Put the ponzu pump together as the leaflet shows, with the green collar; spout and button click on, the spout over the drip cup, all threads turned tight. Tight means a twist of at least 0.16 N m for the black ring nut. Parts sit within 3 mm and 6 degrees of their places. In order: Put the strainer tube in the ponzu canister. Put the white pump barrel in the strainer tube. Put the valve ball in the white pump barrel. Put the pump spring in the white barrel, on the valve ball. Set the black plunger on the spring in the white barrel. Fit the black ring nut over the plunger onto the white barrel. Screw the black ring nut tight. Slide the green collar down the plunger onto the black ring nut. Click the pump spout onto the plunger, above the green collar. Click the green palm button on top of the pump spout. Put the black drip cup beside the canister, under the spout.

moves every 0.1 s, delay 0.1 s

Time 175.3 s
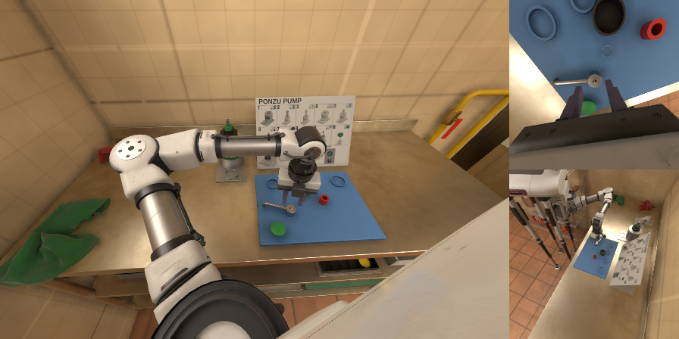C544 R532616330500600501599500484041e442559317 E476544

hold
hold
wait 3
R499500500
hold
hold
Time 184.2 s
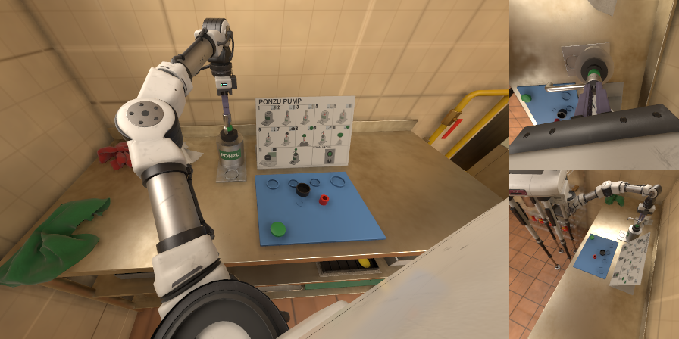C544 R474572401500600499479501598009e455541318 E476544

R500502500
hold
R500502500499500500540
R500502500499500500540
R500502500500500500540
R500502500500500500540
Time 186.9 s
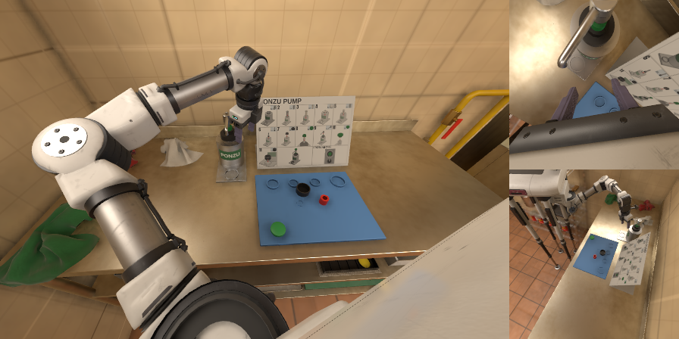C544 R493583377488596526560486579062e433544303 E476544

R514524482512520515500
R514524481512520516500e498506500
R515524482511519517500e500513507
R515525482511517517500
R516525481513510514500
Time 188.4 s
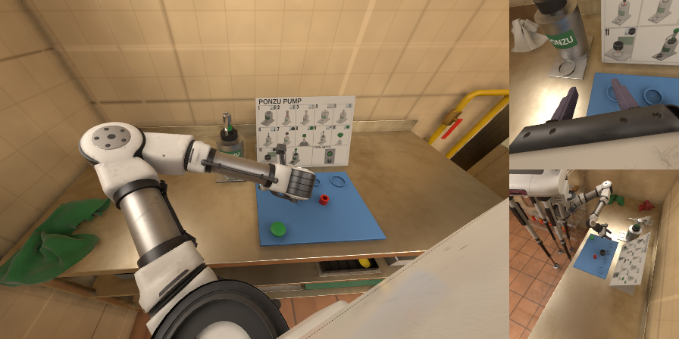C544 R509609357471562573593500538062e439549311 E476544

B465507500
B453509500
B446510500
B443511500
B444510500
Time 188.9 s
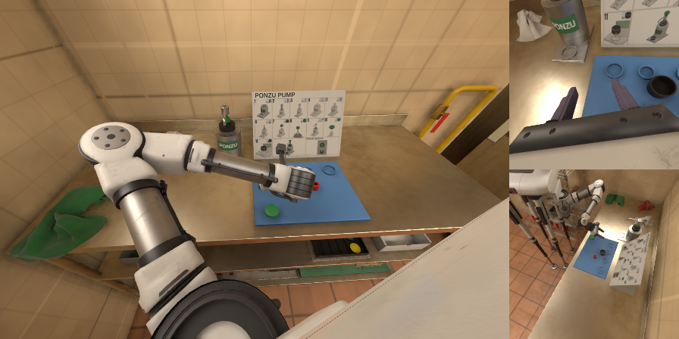C544 R509609357471562573593500538062e439549311 E476544

B450509500
B461507500
B474505500
B488502500
hold
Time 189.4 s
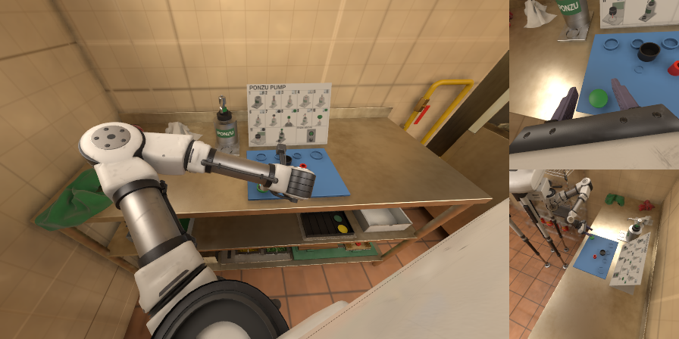C544 R509609357470562573593500538062e439549311 E476544

hold
hold
hold
hold
hold
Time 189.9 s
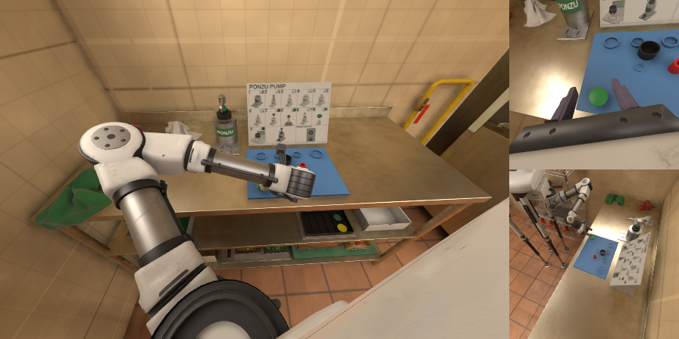C544 R509609357471562573593500538062e439549311 E476544

R500511500
R500521500
R500523500
R500520501
R500511500
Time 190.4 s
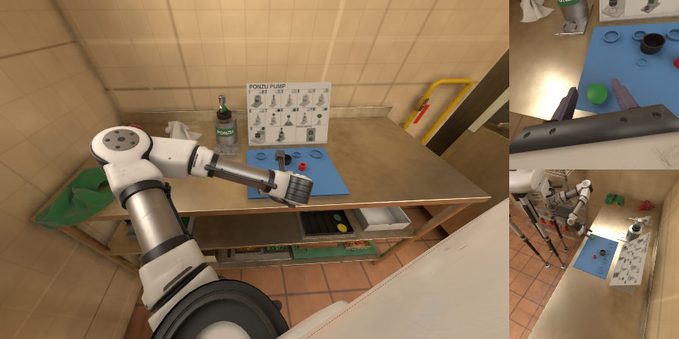C544 R509616357470562573592500538062e440552313 E476544

R500503500
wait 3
R500500500
R499500500
hold
hold
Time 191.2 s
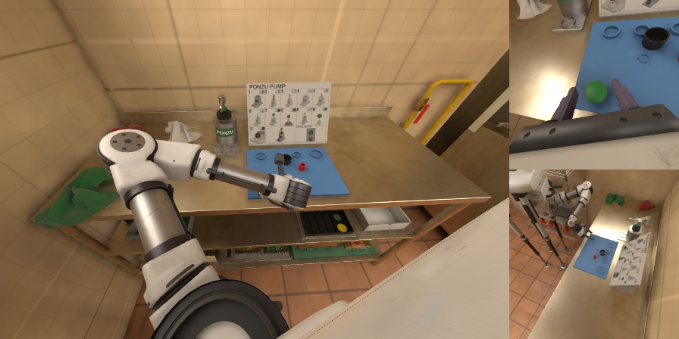C544 R509619357470562573593500538062e440554314 E476544

hold
R499508503
R497516505
R497517504
R498514503
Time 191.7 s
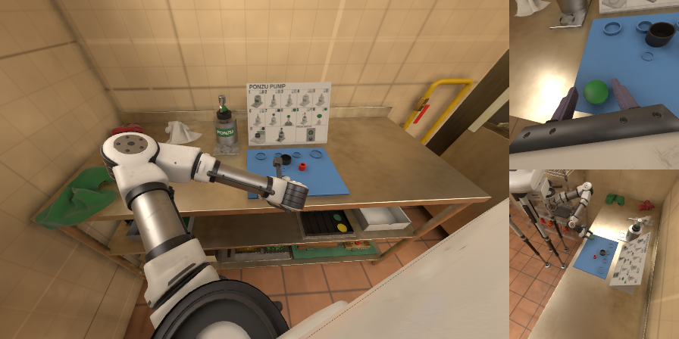C544 R508623359470562573592500538062e440556314 E476544

R499508502
hold
hold
hold
R500500500500500500475
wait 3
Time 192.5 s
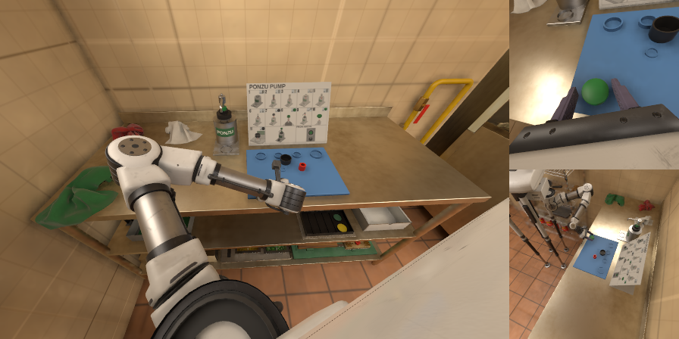C544 R507626360470562573593500538062e440558315 E476544

hold
hold
R500493500
R500481500
R496470508500501500500
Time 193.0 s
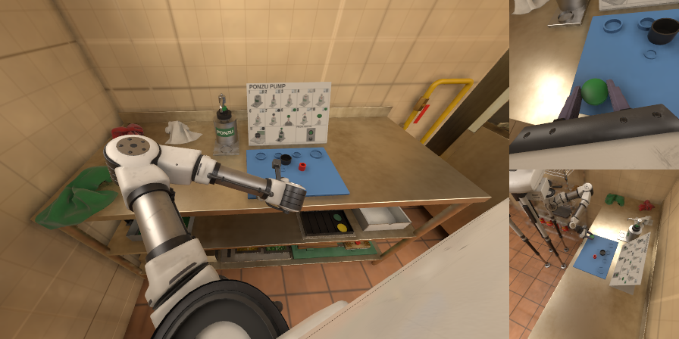C544 R507624359471562573593500538046e440557315 E476544

R489465522500502500500e486476479
R484464534500504500500e478491477
R481465539500504500500e476504479
R478466541501504500500
R479466542501504500500
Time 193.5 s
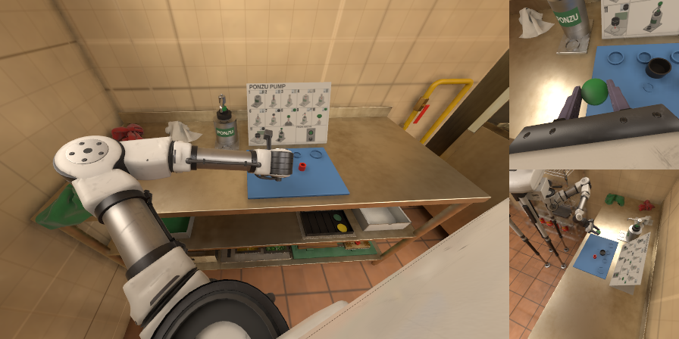C544 R500605375474563574594500533046e431552305 E476544

R479465541501504500500
R479466541500504500500
R479467542500504500500
R479466541501504500500
R479466541501504500500
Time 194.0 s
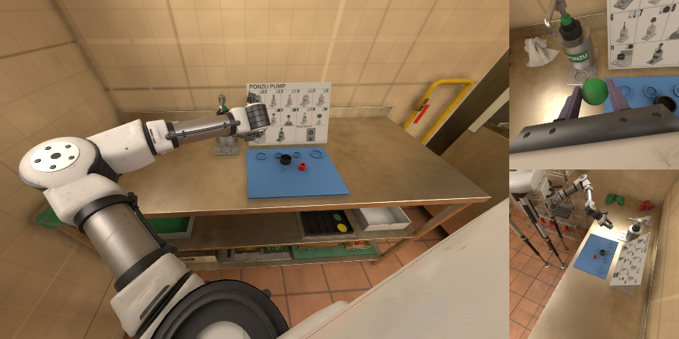C544 R488586397480563575597500526046e427549299 E476544

R479466541501504500500e506494504
R480466541501504500500e507505511
R480465541501504500500e509511516
R480470541500504500500
R480475540500503501500
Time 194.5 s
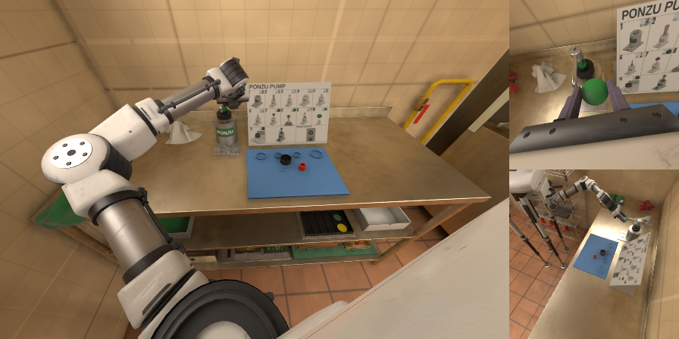C544 R476568420486562577598499518046e431550303 E476544

R483482535501502501500
R486493529
R491500519
R496502508
hold
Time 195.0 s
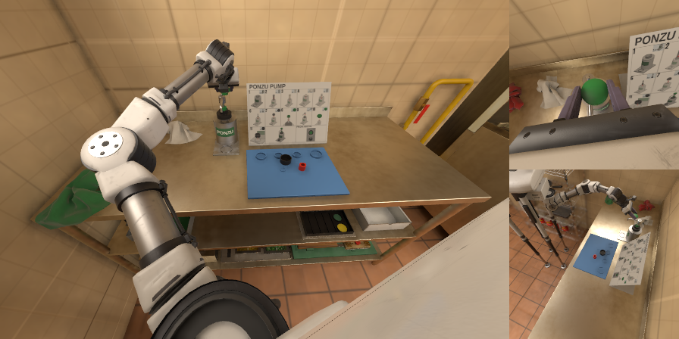C544 R469562435488562577599500516046e438551311 E476544

hold
hold
R497502508
R493502515
R491503519
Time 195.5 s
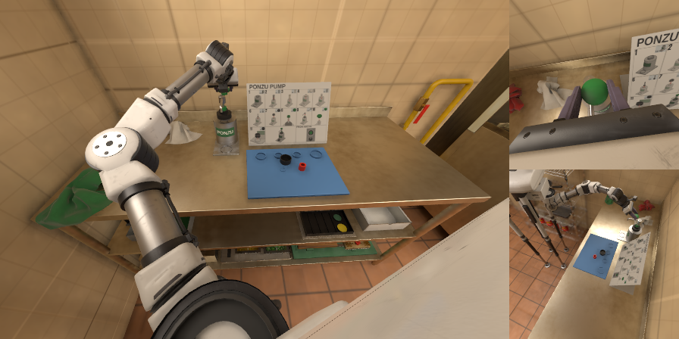C544 R468562437488562577599500516046e439552312 E476544

R491503519
R492504518e512501509
R492504515
R495505509
R498508503
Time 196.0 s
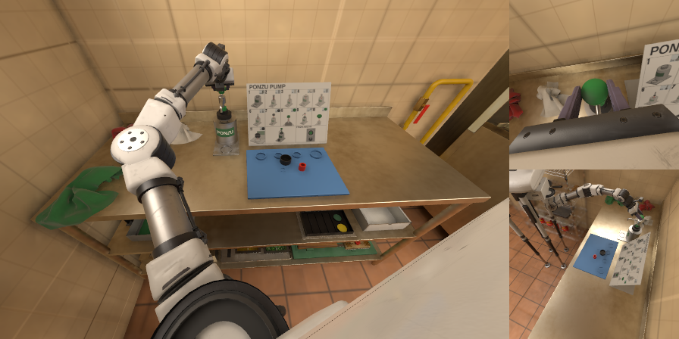C544 R463565446488562577599500516046e445554318 E476544

R500509501
R500508500
R501505499
hold
hold
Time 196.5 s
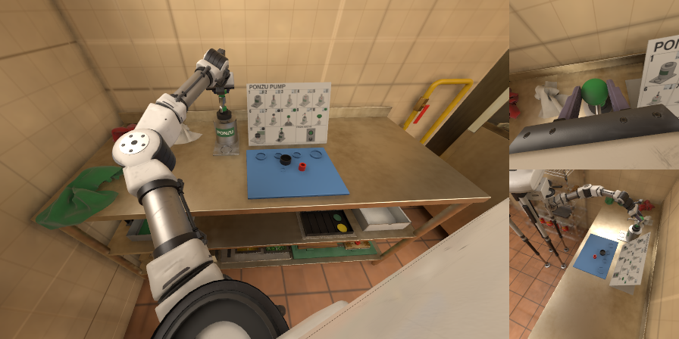C544 R463568447488562578599500516046e445556318 E476544

hold
R500505501
R499509502
R499513503
R499517504
R499520504
R499523504497500499500
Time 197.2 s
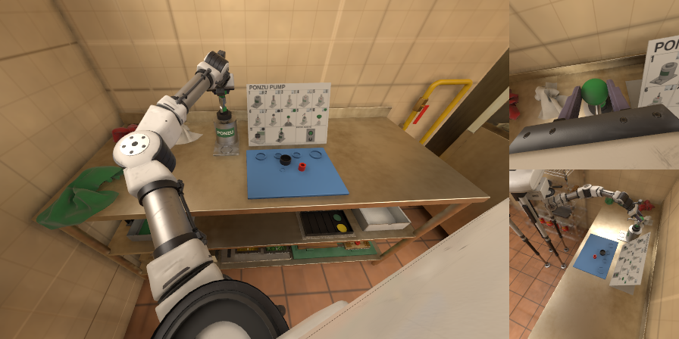C544 R463569448487560579599500516046e444557319 E476544

R499524504
R499523504
R499516503
R499509501
R500502500
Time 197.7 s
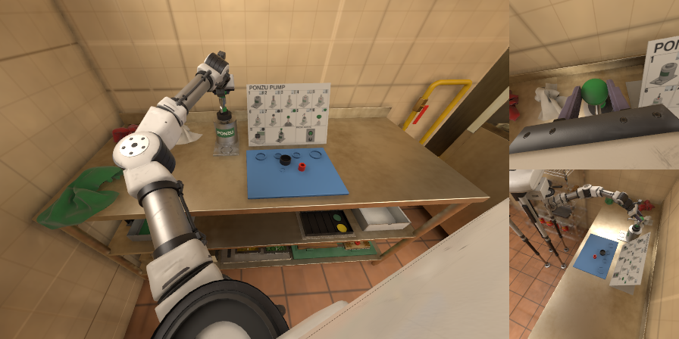C544 R463569448487559579599500516046e444558319 E476544

R500497499
R500494499
R500493499
R501495499
hold
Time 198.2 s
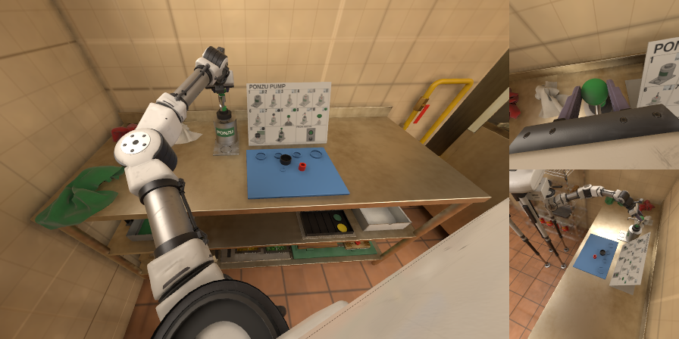C544 R463567447488562577599500516046e445556318 E476544

hold
R500503501500502500500
R500508503499504500500
R500507502
R500503501500501500500
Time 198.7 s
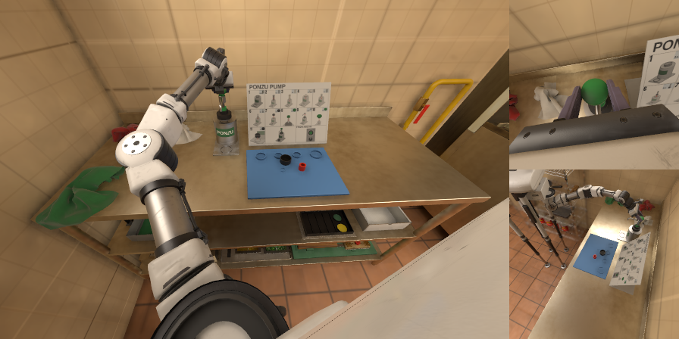C544 R463568448490563577599500513046e446557319 E476544

hold
hold
R500502501499500500519
hold
hold
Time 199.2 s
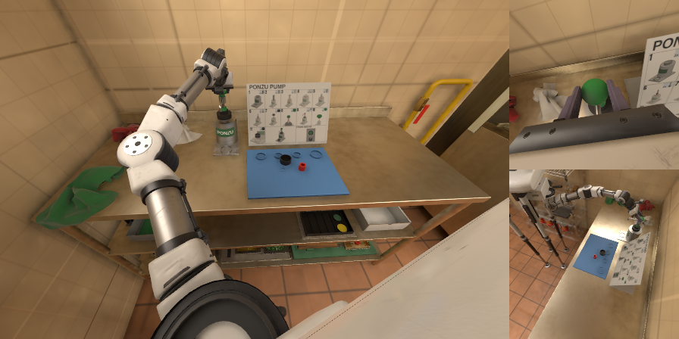C544 R463568448491563577599500512046e446557319 E476544

hold
hold
hold
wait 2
R500487500e504492499
R501474499500501500500e507485498
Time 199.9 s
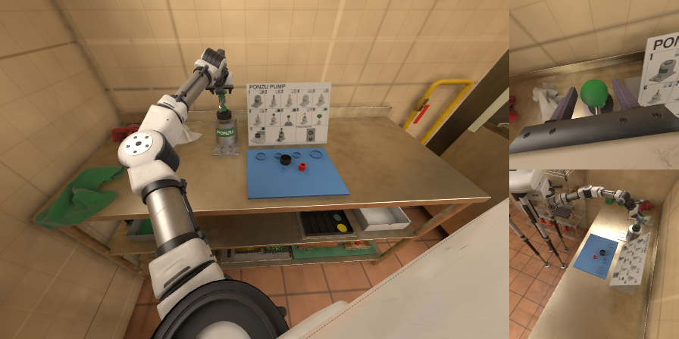C544 R463569448491563577599500512065e446557319 E476544

R510470492501504500500
R520477485501506499500
R530498477501506499500
R537520471501505500500
R540530469501505500500e477507485
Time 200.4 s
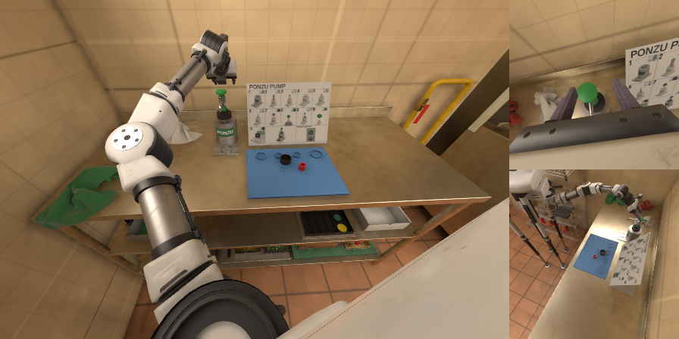C544 R471558442497562578600499505065e443552316 E476544

R541531468501506500500
R541532468501506500500
R541532468501505499500
R541531468500505499500
R541531468500506500500e495509498
